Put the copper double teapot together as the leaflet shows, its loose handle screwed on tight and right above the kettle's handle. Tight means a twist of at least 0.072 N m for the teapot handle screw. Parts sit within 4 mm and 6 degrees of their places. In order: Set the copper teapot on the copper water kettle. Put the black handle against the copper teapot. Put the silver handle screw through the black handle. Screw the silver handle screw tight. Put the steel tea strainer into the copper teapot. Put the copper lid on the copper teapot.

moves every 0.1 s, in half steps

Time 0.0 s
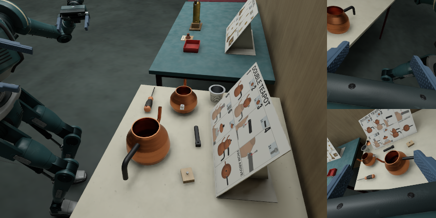C541 R415566368590540515500534406110e348607324 L396590492507540409400498492110e348622566

hold
B502499499
B509496495
B519492490
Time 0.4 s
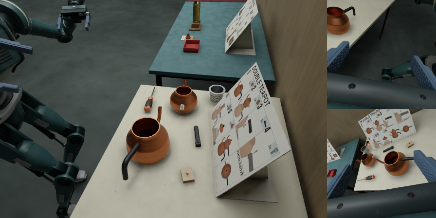C541 R416565367591540514500534406110e348607323 L399589490506540408400498493110e349622566

B528487485
B537483480
B544479476
B551476472
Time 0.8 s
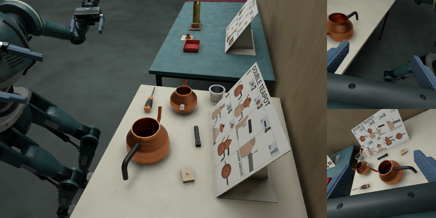C541 R428565355591540509494534406110e357607317 L418590479500540408400498499110e371622559

B555473470
B559471467
B562470466
B564470465
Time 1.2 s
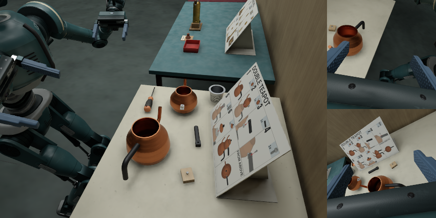C541 R443566337592540501486534407110e369607304 L443590462492540409400498507110e407622543

B563470465
B561470466
B559471467
B555473470
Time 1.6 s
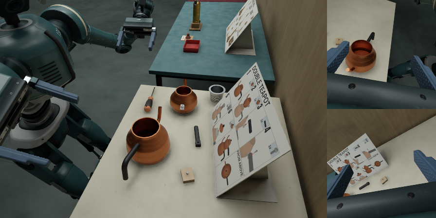C541 R460566312591540491476534409110e382607289 L474590436482540410402497518110e443622523

B550477473
B544480476
B536483480
B527487485
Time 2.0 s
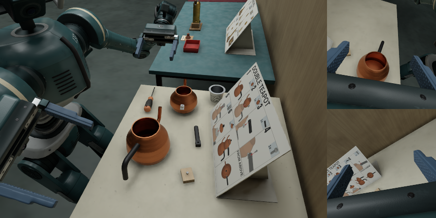C541 R469566296590540485470534411110e390607277 L491590419476540412403497525110e467622507

B518492490
B509496495
hold
hold
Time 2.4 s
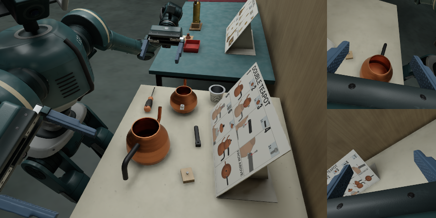C541 R470566293590540484469534411110e391607274 L494590415475540412403497526110e474622502

hold
hold
hold
hold
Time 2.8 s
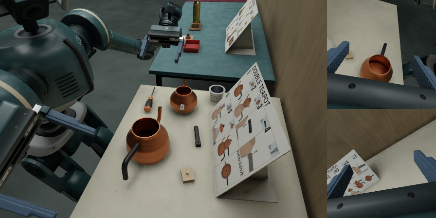C541 R470566293590540484469534411110e391607274 L494590416475540412403498526110e473622502

L508518510505502496460
L517536521511506491460
L526552532518510483460
L530562537523512480460
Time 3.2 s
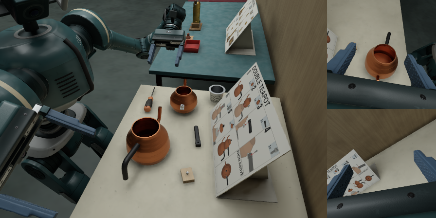C541 R470566293590540484469534411110e391607274 L498598421475550417405503531083e473622504

L531564540527512475460
L531564540528512473460
L530558537526512472460
L530556535525514471465e497480519
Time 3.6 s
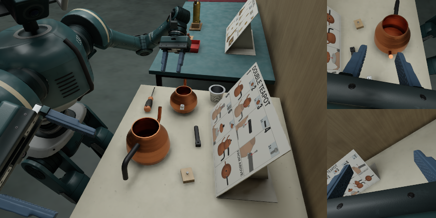C541 R470566293590540484469534411110e391607274 L504611429479569431410514541047e472619507

L530556535521514469500e490474529
L530554537520514467500
L531554536520512467500
L531554536519512465500
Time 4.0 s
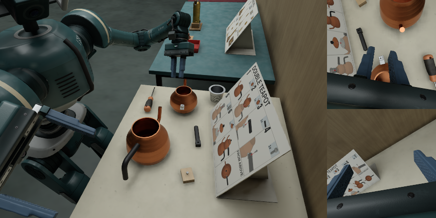C541 R470566293590540484469534411110e391607274 L511622436491582443420528553026e470615512

L533556537516512465500
L536556539515512464500
L537558537512512467500
L534556535510512468500
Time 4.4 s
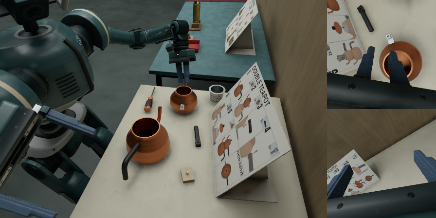C541 R470566293590540484469534411110e391607274 L518634444506587451433540563026e464615516

L529546529507508476500
L520534523504506483500
L513518513501502491500
hold
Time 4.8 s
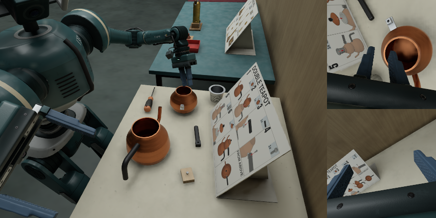C541 R470566293590540484469534411110e391607274 L522640448514587453440546566026e459615519

hold
hold
L499518497502500501500
L499538494
L501546491
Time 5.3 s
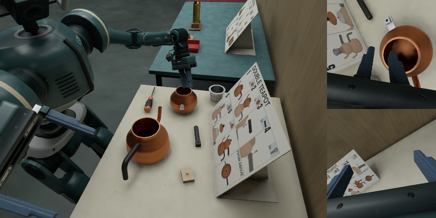C541 R470566293590540484469534411110e391607274 L522644447514587453440545566026e458616519

L504542491500502500500
L505538489
L508534488
L509530490
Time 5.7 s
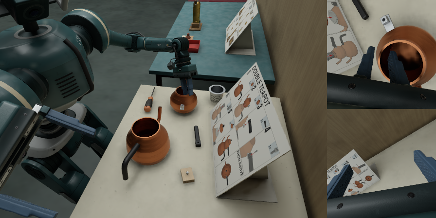C541 R470566293590540484469534411110e391607274 L523652445513587453441545567026e458620516

L508524491
L506516494
hold
L500500500
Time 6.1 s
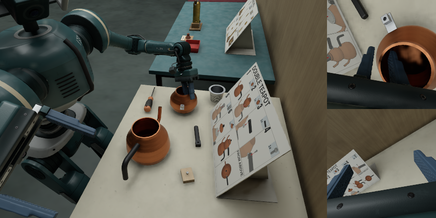C541 R470566293590540484469534411110e391607274 L524656444513587453441545567026e459621515

L500500500501500498474
L500500500
hold
hold
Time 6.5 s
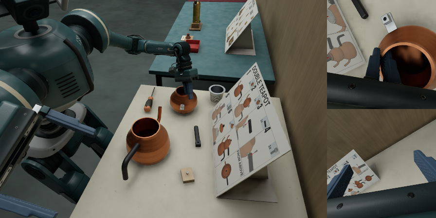C541 R470566293590540484469534411110e391607274 L524656444514587453441545567007e459621515

hold
hold
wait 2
L500478500
L497454498e511492498
